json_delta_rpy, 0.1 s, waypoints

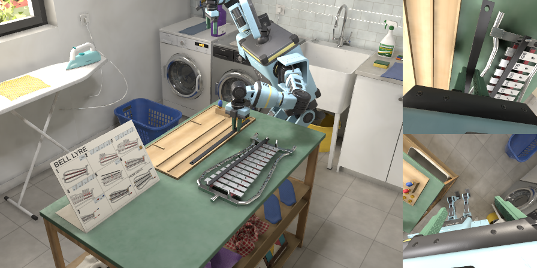R 361 -238 385, 0 0 -100, 0 -100 0, 110. L 485 500 111, 1 0 -100, -58 81 -1, 17. Base. Camera 1207 2139 1145, -27 -81 -51, -95 31 0

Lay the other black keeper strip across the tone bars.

{"right": {"position": {"x": -0.8, "y": 0.6, "z": 0.4}, "rotation": {"roll": 0.0, "pitch": -0.1, "yaw": 0.0}}, "left": {"position": {"x": -37.5, "y": 68.3, "z": 0.5}, "rotation": {"roll": -0.1, "pitch": 0.2, "yaw": -0.3}, "grip": 0.00}, "base": {"forward": 0.0, "left": 0.1, "turn_left": 0.0}}
